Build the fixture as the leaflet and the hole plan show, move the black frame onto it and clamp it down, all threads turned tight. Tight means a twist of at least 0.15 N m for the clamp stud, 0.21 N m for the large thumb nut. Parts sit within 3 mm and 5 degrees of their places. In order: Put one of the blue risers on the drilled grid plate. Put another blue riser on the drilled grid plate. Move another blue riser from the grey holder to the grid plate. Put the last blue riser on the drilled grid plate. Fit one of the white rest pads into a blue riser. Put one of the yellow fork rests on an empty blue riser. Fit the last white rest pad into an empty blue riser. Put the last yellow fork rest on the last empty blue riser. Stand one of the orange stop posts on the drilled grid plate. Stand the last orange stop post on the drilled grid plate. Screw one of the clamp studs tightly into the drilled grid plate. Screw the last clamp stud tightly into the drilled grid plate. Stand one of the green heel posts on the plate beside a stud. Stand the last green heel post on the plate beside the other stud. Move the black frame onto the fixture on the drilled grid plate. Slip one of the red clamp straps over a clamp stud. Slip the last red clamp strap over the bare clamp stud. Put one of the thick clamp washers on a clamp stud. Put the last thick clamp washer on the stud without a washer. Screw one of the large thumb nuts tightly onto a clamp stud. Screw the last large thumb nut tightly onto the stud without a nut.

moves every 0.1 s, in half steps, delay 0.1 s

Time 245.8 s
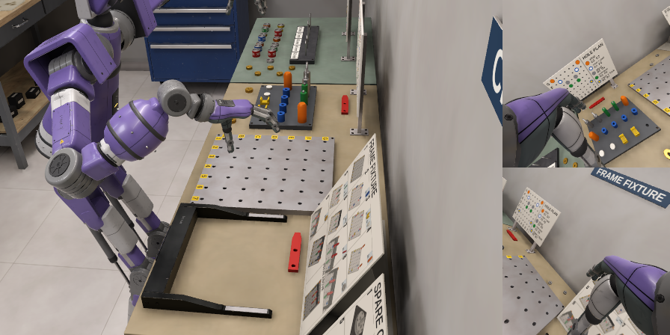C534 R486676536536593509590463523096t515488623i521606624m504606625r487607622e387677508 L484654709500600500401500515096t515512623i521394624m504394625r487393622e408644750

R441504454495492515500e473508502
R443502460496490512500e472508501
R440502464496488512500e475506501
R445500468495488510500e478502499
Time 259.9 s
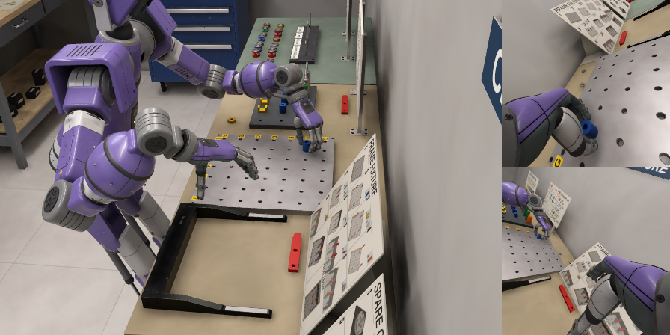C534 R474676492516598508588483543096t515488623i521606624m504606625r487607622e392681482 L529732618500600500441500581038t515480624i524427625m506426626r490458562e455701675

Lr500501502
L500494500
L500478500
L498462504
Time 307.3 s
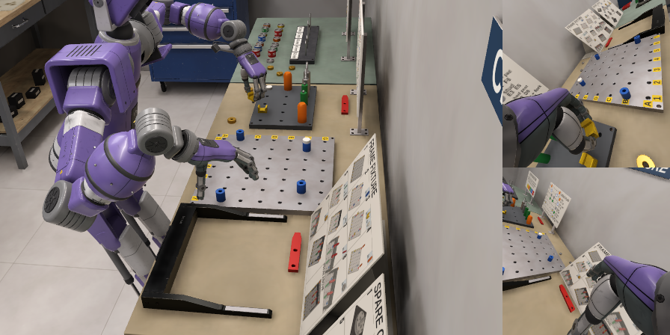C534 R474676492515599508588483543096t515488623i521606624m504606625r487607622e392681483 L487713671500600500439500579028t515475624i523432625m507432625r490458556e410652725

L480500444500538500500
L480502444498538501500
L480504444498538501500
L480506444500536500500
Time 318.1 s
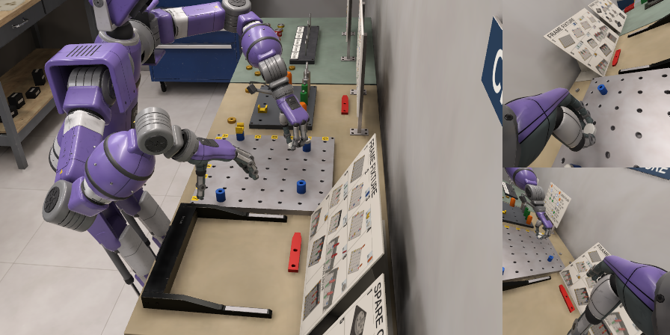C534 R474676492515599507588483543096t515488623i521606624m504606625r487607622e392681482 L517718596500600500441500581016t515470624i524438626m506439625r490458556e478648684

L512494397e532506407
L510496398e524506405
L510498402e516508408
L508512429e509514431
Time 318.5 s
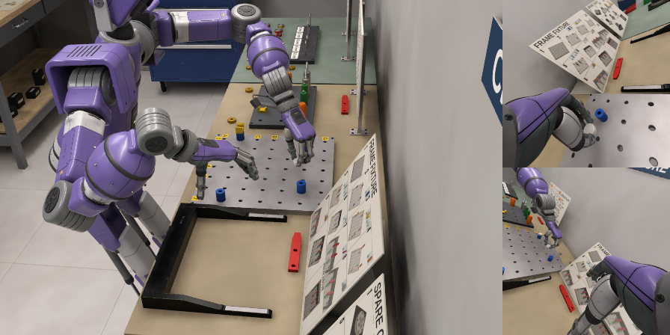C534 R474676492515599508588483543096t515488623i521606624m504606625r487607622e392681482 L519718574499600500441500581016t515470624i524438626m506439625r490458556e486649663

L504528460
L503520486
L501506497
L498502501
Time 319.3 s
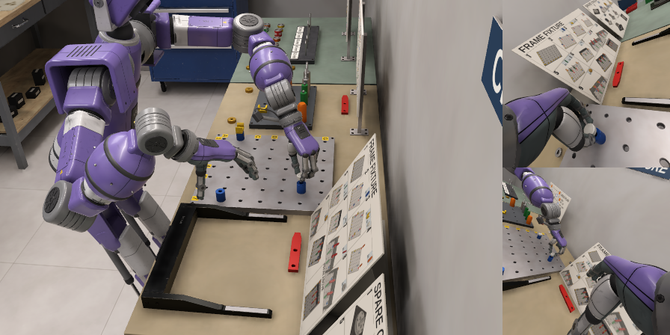C534 R474676492516598508588483543096t515488623i521606624m504606625r487607622e392681482 L520721563500600500441500581016t515470624i524438626m506439625r490458556e487653653

L501522502
L503522501
L500514500
hold
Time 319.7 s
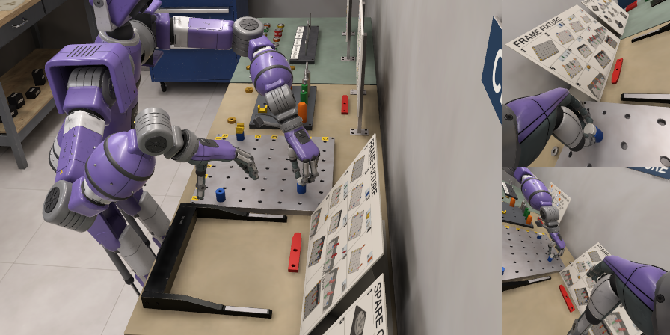C534 R474676492515598508588483543096t515488623i521606624m504606625r487607622e392681482 L520726563500600500441500581016t515470624i524438626m506439625r490458556e487655652

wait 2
Lt501493498i499505499m500503499
Lt501500500i500501500m500501500
Lt500501500i500499500m500499500
Lt500501500i500498500m500498500
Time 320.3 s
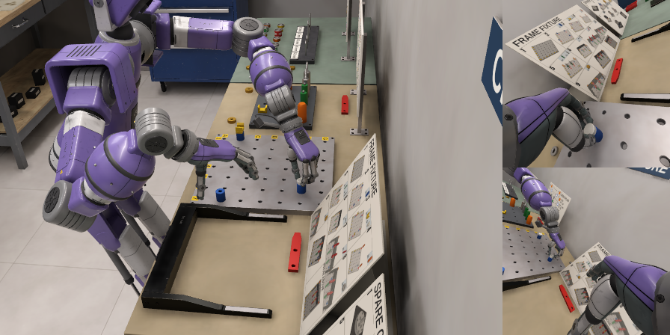C534 R474676492515598508588483543096t515488623i521606624m504606625r487607622e392681482 L520726563500600500441500581018t515471625i524437626m506439625r490458556e487655652

Lt500502500i500497500m500497500
Lt500503500i500497500m500497500
L502500499t500508500i500492500m500491500r500501504
Lt500510500i500489499m500488500r500502506
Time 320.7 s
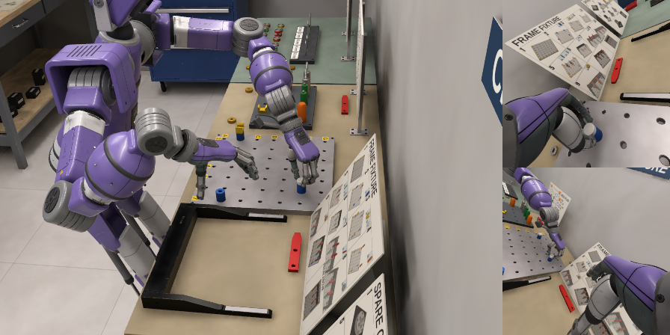C534 R474676492516598508588483543096t515488623i521606624m504606625r487607622e392681482 L520726563500600500441500581024t515474625i524434626m506436625r490458556e487656652

Lr500502508
hold
Lt500501500r500500504
hold
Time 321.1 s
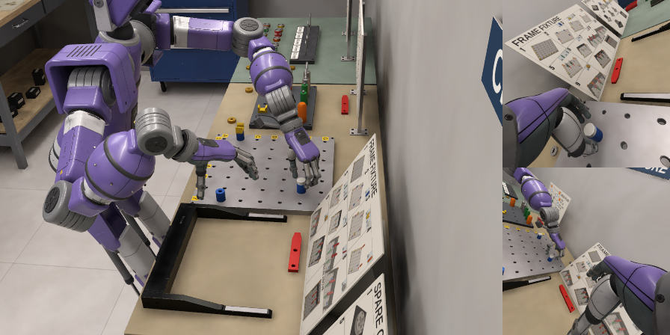C534 R474676492516598508588483543096t515488623i521606624m504606625r487607622e392681482 L520726563500600500441500581044t514483625i524424625m506424625r490460564e487656652

hold
Lr500500501
L500488500
L500470500500498500500
L495464519500494500500
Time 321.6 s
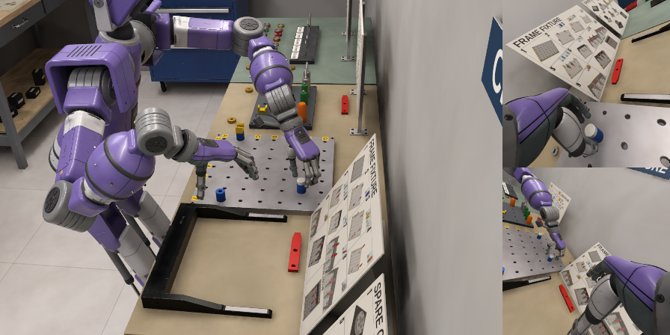C534 R474676492515598508588483543096t515488623i521606624m504606625r487607622e392681482 L520724563500600500441500581044t515482625i524424625m506424625r490460566e487655652

L489476551500488500500e496478551
L485490579500484500500
L482500593501482502500
L479504600501482502500
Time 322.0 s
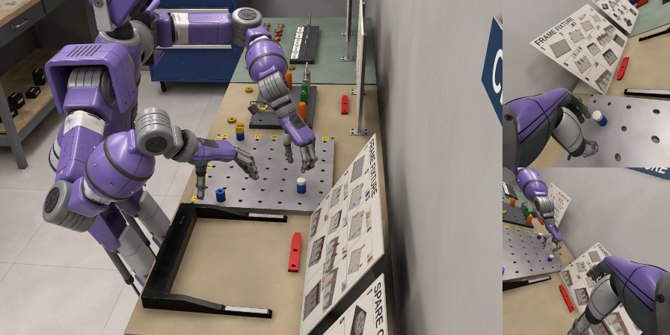C534 R474676492516598508588483543096t515488623i521606624m504606625r487607622e392681483 L518720576500600500433501574044t515482625i524424625m506424625r490460566e486651663

L479502600500484500500e470496589
L479502600500484500500e463494586
L480502601501482502500e457496583
L480502601501482502500e451498581
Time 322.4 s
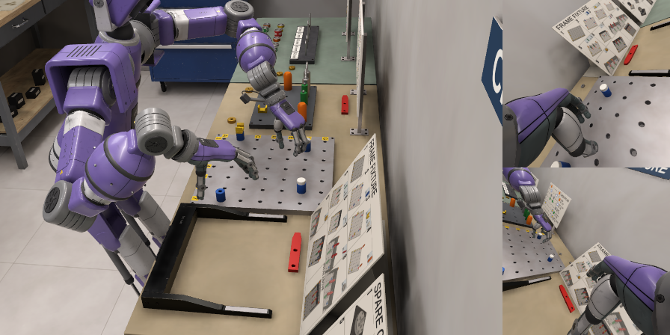C534 R474676492516598508588483543096t515488623i521606624m504606625r487607622e392681483 L513720598501600499424501565044t515482625i524424625m506424625r490460566e479651683

L480504601501482502500e445498578
L480504601501482502500e438496575
L479502600501482502500e433494571
L480504601501482502500e429496567
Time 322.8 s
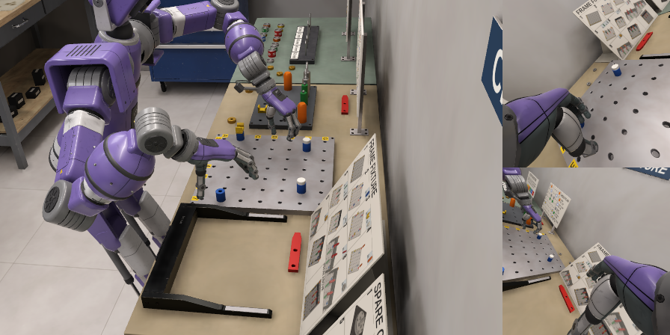C534 R474676492516598508588483543096t515488623i521606624m504606625r487607622e392681483 L509720620500600499416500554044t515482625i524424625m506424625r490460566e466650700

L480502601502482499500e422494564
L479502600502484499500
L479502600501484502500
L481502599501482502500
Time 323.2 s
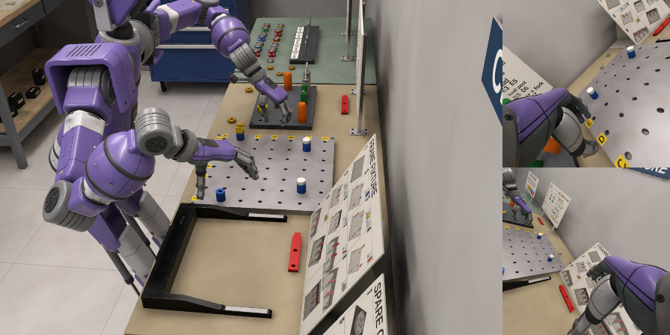C534 R474676492516598508588483543096t515488623i521606624m504606625r487607622e392681483 L504721642501600500409501542044t515482625i524424625m506424625r490460566e449649715

L481502603500482500500
L480502601500482500500
L479502600500482500500
L480502601501482502500
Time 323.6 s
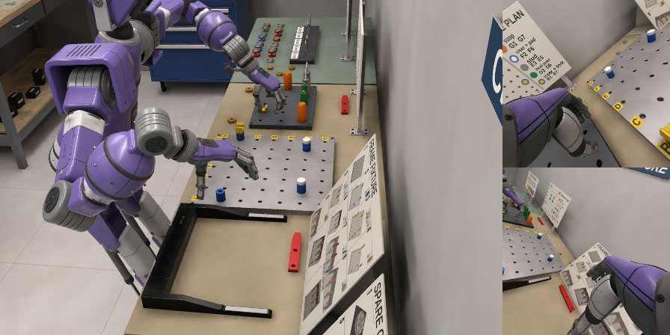C534 R474676492516598508588483543096t515488623i521606624m504606625r487607622e392681483 L499721665500600500404500529044t515482625i524424625m506424625r490460566e429648723

L482502598501482502500
L485510579500484500500e441500508
L490524548500488500500
L496526524
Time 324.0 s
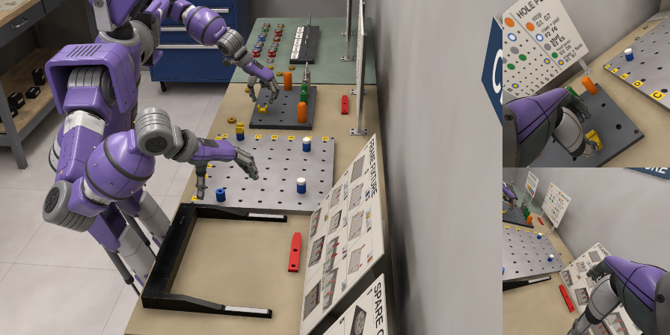C534 R474676492515598508588483543096t515488623i521606624m504606625r487607622e392681483 L495723684500600500401500517044t514482625i524424625m506424625r490460566e413646725

L498514508
hold
hold
L502512499500498500500t501496500i499502500m500503500
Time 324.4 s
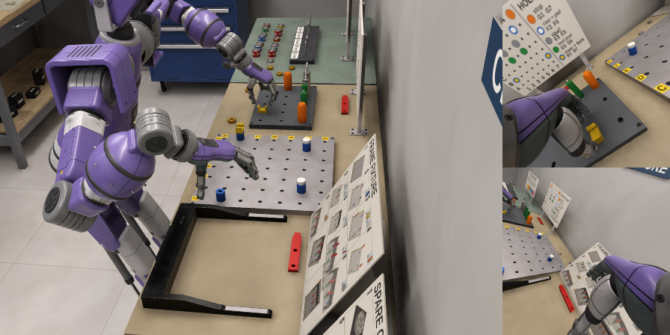C534 R474676492516598508588483543096t515488623i521606624m504606625r487607622e392681482 L495726685500600500401500516044t514482625i524424625m506424625r490460566e412647725

L502526499500496500500t501494500i499505500m500505500
L503530501
L501526502t500495500i500504500m500505500
L500516500t500495500i500504500m500505500
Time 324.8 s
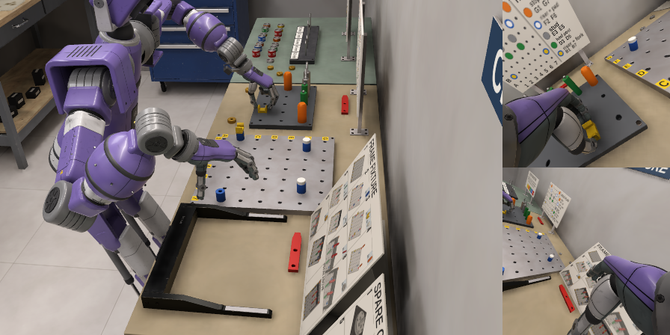C534 R474676492515598508588483543096t515488623i521606624m504606625r487607622e392681482 L495731685500600500401500514034t515477625i523428625m506429625r490460566e415647725

Lt500495500i500504500m500505500
Lt500500499i500504500m501500500
Lt500498499i500499500m500501499
L500502500t500492498i500501500m500503499r500500499
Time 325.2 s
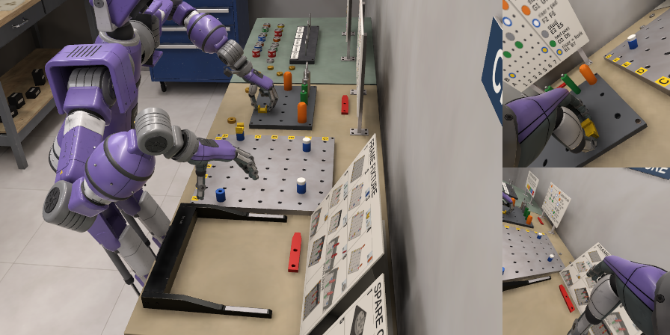C534 R474676492516598508588483543096t515488623i521606624m504606625r487607622e392681482 L495732685500600500401500514030t515476625i523431625m506431626r490460566e416647725

Lt501486497i500503499m500506498r500500497
Lt501483496i499507498m500508498
Lr500500497
L500494500t501485497r500500497
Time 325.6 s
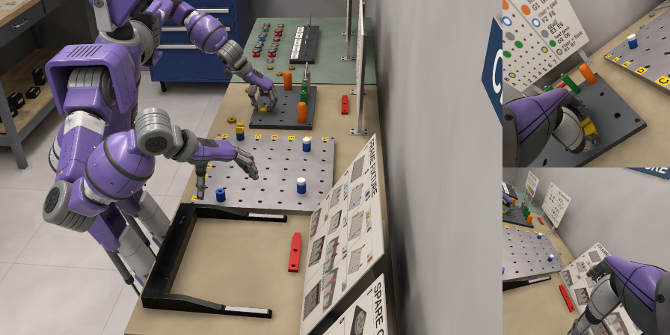C534 R474676492516598508588483543096t515488623i521606624m504606625r487607622e392681482 L495732685500600500401500514028t515474624i523431625m506432625r490460563e416648725

L500484500
L500472500i500506499r500500497
L501462497500502500500t501485496r500499497
L499458487500508500500
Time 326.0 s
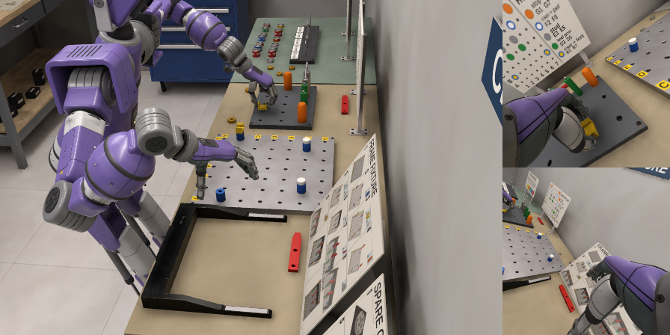C534 R474676492516598508588483543096t515488623i521606624m504606625r487607622e392681482 L495728685500600500401500514028t516474625i523431625m506431625r490460560e414647725

L497462472500516500500
L496476439500524500500t501486496r500499498
L496490409500532500500
L496496397500534500500
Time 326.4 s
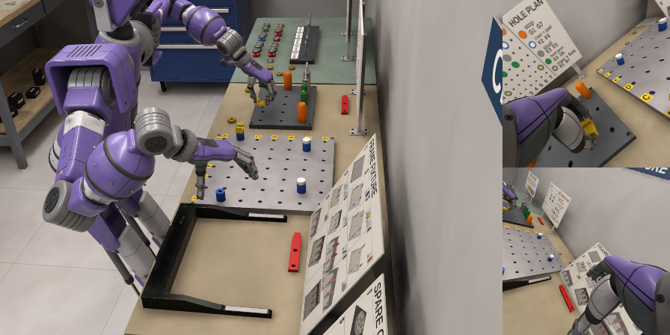C534 R474676492516598508588483543096t515488623i521606624m504606625r487607622e392681482 L495721676500600500404500528027t516473624i524431625m506431626r490458557e414646725

L494496394500534500500r500499499
L492494395500534500500
L491494393498536501500
L491496393498536501500e582504473
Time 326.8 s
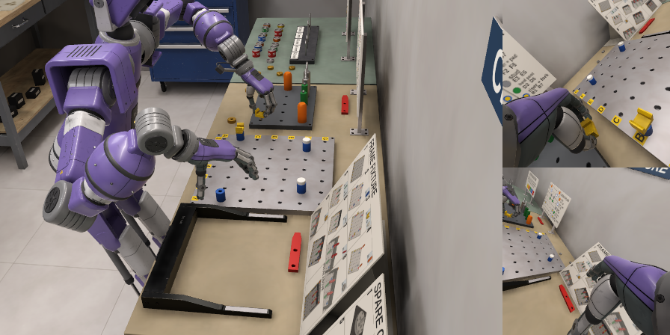C534 R474676492515599508588483543096t515488623i521606624m504606625r487607622e392681482 L493720653500600501415500552027t516473624i524431625m506431626r490457556e428648723

L489496394500534500500
L487494398500534500500
L480496395498536501500
L480494398497536499500
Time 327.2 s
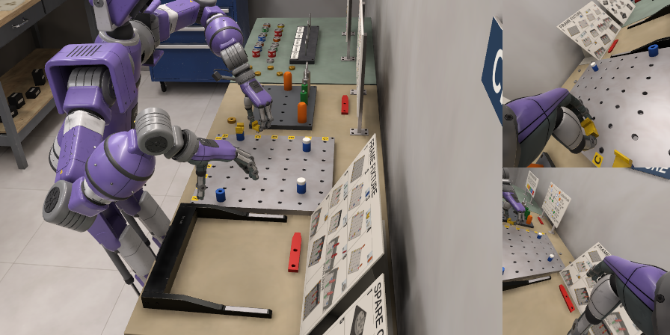C534 R474676492515599508588483543096t515488623i521606624m504606625r487607622e392681483 L491719629500600500432499573027t516473624i524431625m506431626r490457556e447649716

L475496398500534500500e580502439
L470496397500534500500e581500429
L469494399500534500500e573500425
L464494400498536501500e566504420
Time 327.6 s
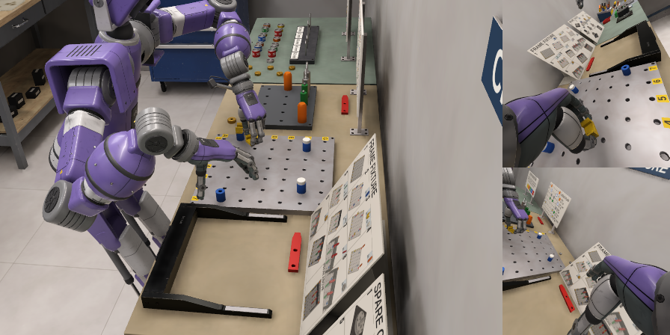C534 R474676492515599508588483543096t515488623i521606624m504606625r487607622e392681483 L485718607500600501453499588027t516473624i524431625m506431626r490457556e464650703

L462494404497534499500e558502418
L456496401497534499500
L455494403500534500500
L455494403500536500500
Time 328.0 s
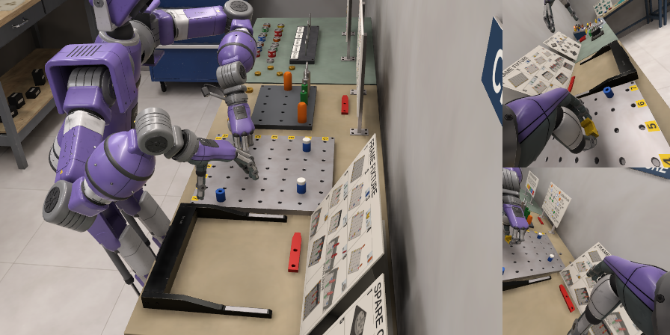C534 R474676492515599508588483543096t515488623i521606624m504606625r487607622e392681482 L476717585500600500478500597027t516473624i524431625m506431626r490457556e478651684

L455494403500536500500e535492396
L456494405498534501500e527490394
L457498411497532499500e518492402
L470512439497526499500e508504429
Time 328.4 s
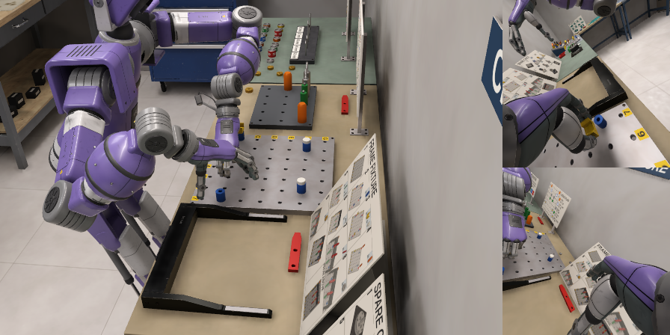C534 R474676492515599508588483543096t515488623i521606624m504606625r487607622e392681482 L467716564500600500504500600027t516473624i524431625m506431626r490457556e486649661

L487524471498516501500e501512464
L496520490500508500500e499514487
Le499506498
hold
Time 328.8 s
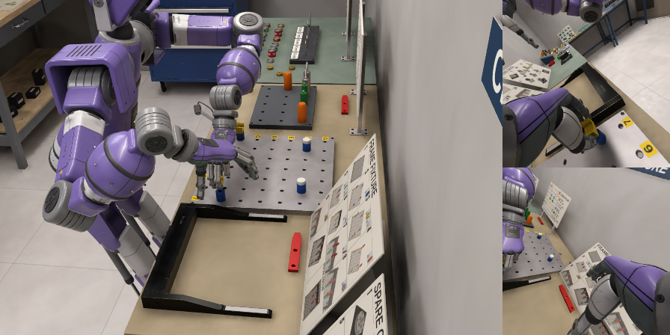C534 R474676492516598508588483543096t515488623i521606624m504606625r487607622e392681482 L464720558500600500515500599027t516473624i524431625m506431626r490457556e487651651

hold
L503506501m499509497
L503512501
L503516501500502500500
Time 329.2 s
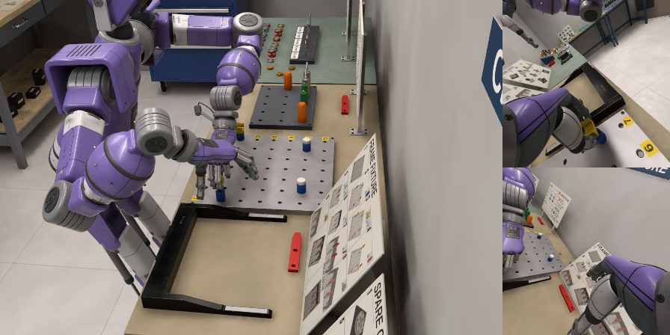C534 R474676492515598508588483543096t515488623i521606624m504606625r487607622e392681483 L464721558500600500515500599027t516473624i524431625m506431626r490457556e487651651

L500516500
L498518501
L498518501
L500510500
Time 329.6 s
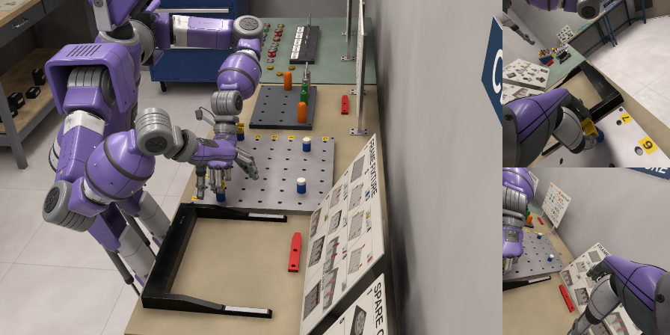C534 R474676492516598508588483543096t515488623i521606624m504606625r487607622e392681483 L464724558500600500516500599027t516474624i524431625m506432625r490457556e487654651

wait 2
Lt500493499i500503500m500504499
Lt500499500i500500501m500501500
Lt500501500i500499500m500499500
Lt500501500i500498500m500498500
Lt500502500i500498499m500498500
L500502500t500503500i500497500m500497500
Lt500507500i500494500m500494500r500501504
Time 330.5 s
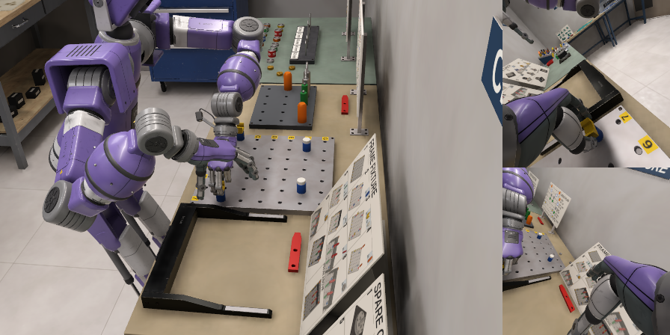C534 R474676492515598508588483543096t515488623i521606624m504606625r487607622e392681483 L464725558500600500516500599032t516476625i524429626m506430625r490457556e487655650

Li500496500r500502506
Lt499504500r500503507
Lr500501505
Lr500500504
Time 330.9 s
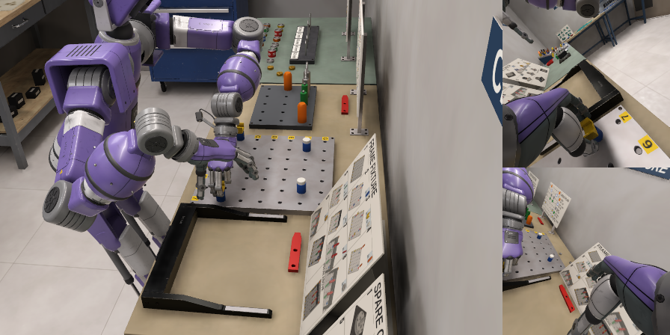C534 R474676492516598508588483543096t515488623i521606624m504606625r487607622e392681483 L464725558500600500516500599043t516482625i524424625m506424626r490459562e487655650

hold
L500490500r500500502
L500472500
L505462509500498500500
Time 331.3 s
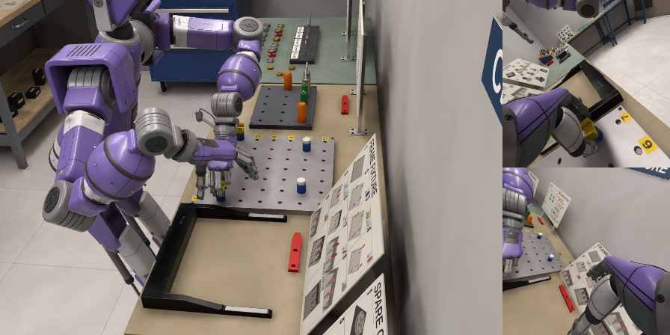C534 R474676492515598508588483543096t515488623i521606624m504606625r487607622e392681483 L464724558500600500516500599044t515483625i524424625m506424626r490459565e487654650

L516462526500494500500
L530470549500490500500
L545482573500488500500e491474581
L553494587501488502500e483478590
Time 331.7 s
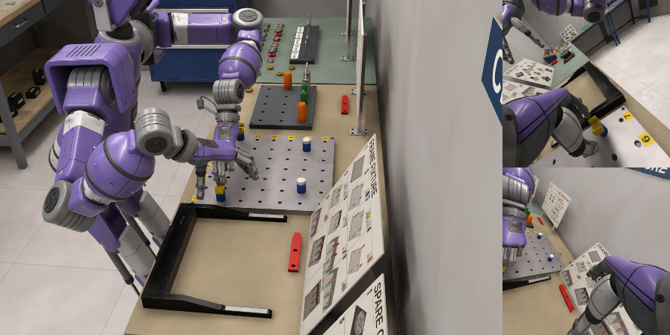C534 R474676492516598508588483543096t515488623i521606624m504606625r487607622e392681483 L467717564501600500511500599044t515482625i524424625m506424626r490460566e486649658

L554496589501488502500e475484593
L556494592500488500500e466484594
L555496590500488500500e463488586
L556494592500488500500
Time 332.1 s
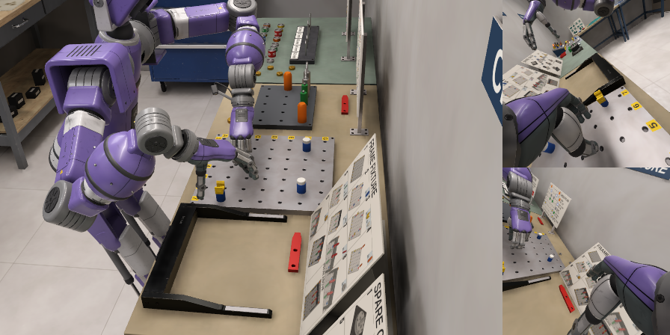C534 R474676492516598508588483543096t515488623i521606624m504606625r487607622e392681483 L479715583500600500502500600044t515483625i524424625m506424626r490460566e481645678

L554496589501488502500
L556494592503488501500
L556496592502488499500
L555496590500488500500e454498552
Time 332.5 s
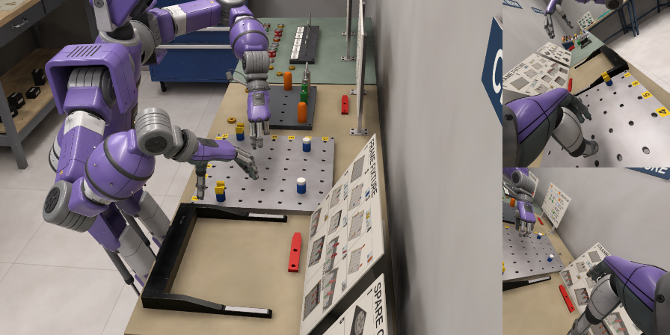C534 R474676492516598508588483543096t515488623i521606624m504606625r487607622e392681482 L491714603500600500493500600044t515483625i524424625m506424626r490460566e471645695

L555494590501488502500
L554494589502488499500
L556496592502486499500
L559494593500486500500
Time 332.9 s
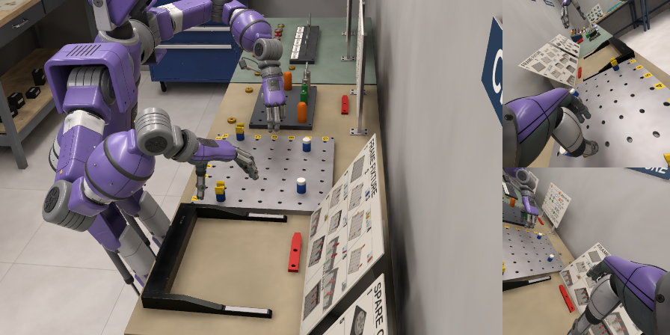C534 R474676492515598508588483543096t515488623i521606624m504606625r487607622e392681483 L503713623500600500484500599044t515483625i524424625m506424626r490460566e461645706

L555496590500488500500
L556496592503488501500e484498512
L555494590503488501500e489496509
L558494591500488500500e496500505
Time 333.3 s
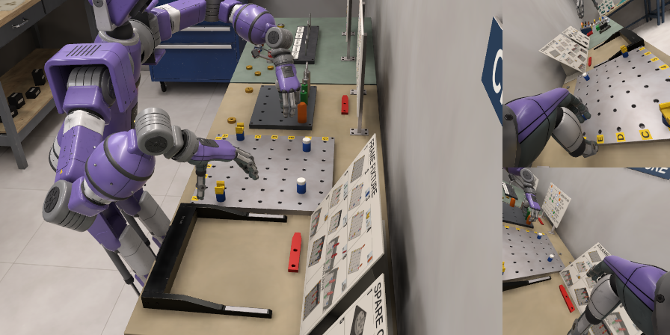C534 R474676492516598508588483543096t515488623i521606624m504606625r487607622e392681483 L515712643500600500475500597044t515483625i524424625m506424626r490460566e455646710

L554496589500488500500e498504501
L546502575502488499500e503504498
L528522546502492499500e504506495
L514526522502496499500
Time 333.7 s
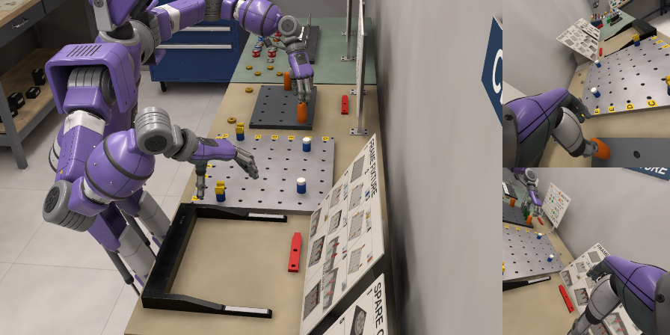C534 R474676492516598508588483543096t515488623i521606624m504606625r487607622e392681482 L527711662500600499466501594044t515483625i524424625m506424626r490460566e455646711

L507510507
hold
hold
L500500500500498500500
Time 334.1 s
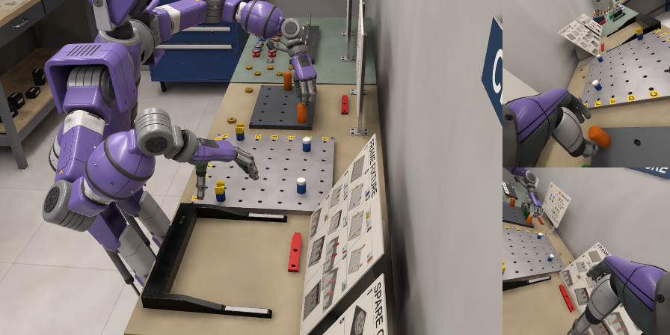C534 R474676492515599508588483543096t515488623i521606624m504606625r487607622e392681483 L528714665500600500464500593044t515483625i524424625m506424626r490460566e455647710

hold
hold
L498518501t500494500i500505500m501505500
L498536501
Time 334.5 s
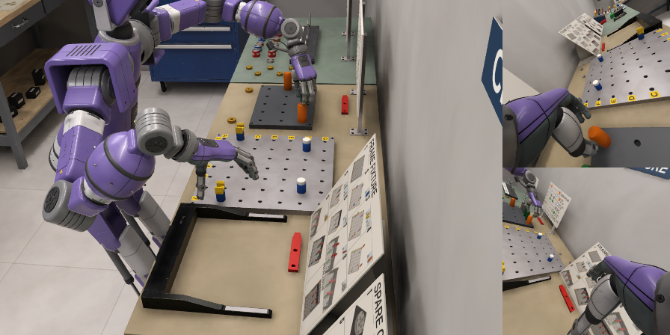C534 R474676492515598508588483543096t515488623i521606624m504606625r487607622e392681483 L528714665500600500463500593044t515483625i524424625m506424626r490460566e455647710

L500544500i500505500m500505500
L500540500t500495500i500505500m500506500
L500524500t500495500i500505500m500506500
Lt500495500i500505500m500506500
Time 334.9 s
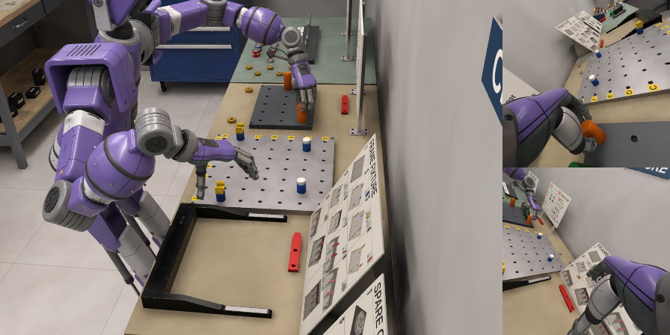C534 R474676492515598508588483543096t515488623i521606624m504606625r487607622e392681483 L528723665500600500463500593032t515477625i524430625m506430626r490460566e456651709

L500500500t500495500i500505500m500503500
Lt500496499i499502500m500502499
Lt501490497i499504499m500504498r500500498
Lt501485496i499506498m500507497r500500497
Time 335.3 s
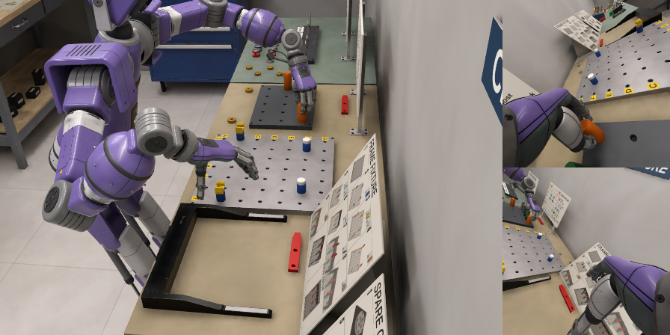C534 R474676492516598508588483543096t515488623i521606624m504606625r487607622e392681483 L528723665500600500463500593026t515474625i524433626m506433626r490460566e456651709

Lt501485496
Lt501485496i499508498m499508497r500500497
L500494500r500500497
L500484500
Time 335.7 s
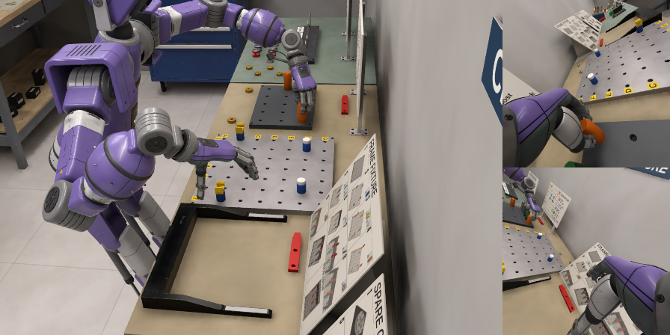C534 R474676492515598508588483543096t515488623i521606624m504606625r487607622e392681483 L528724665500600500463500593024t515472624i524434625m506433625r490460562e456651709

L500470500r500500497
L501462497
L506458487500496500500
L513462471500492500500r500499497
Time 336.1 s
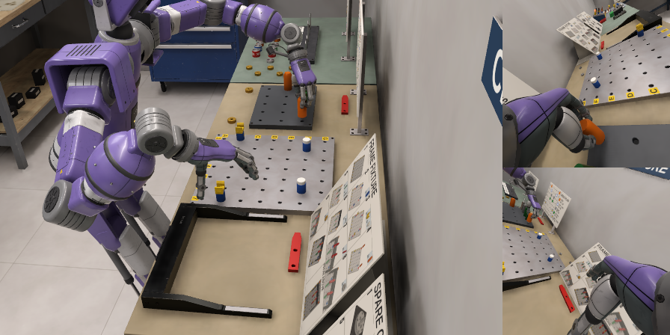C534 R474676492516598508588483543096t515488623i521606624m504606625r487607622e392681483 L528717664500600500463500593024t515472624i524434626m506434625r490460559e455649710

L524480443500488500500e528484481
L534496418500484500500
L540502408500484500500r500499499
L542502404500484500500
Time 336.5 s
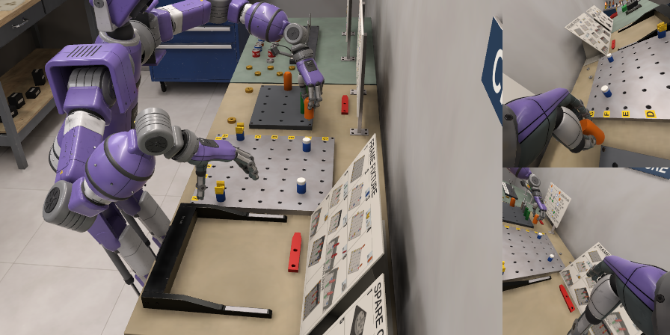C534 R474676492515599508588483543096t515488623i521606624m504606625r487607622e392681482 L534714651500600500454500589024t515472624i524434626m506434625r490459556e461647706

L540504408500482500500
L536506417499484498500e545490444
L526516439499488498500
L513526468502490499500
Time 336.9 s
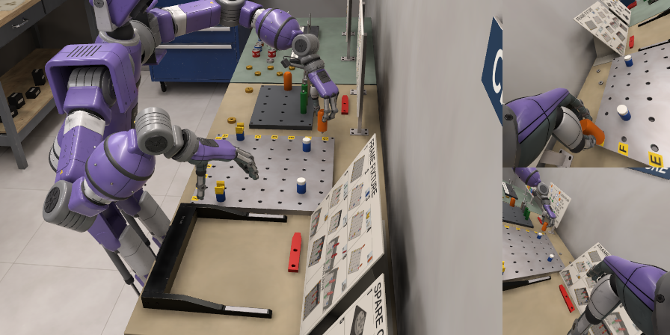C534 R474676492516599508588483543096t515488623i521606624m504606625r487607622e392681482 L543715632500600500444500583024t515472624i524434626m506434625r490458556e472645694

L504522488
L502506499499498498500
hold
hold
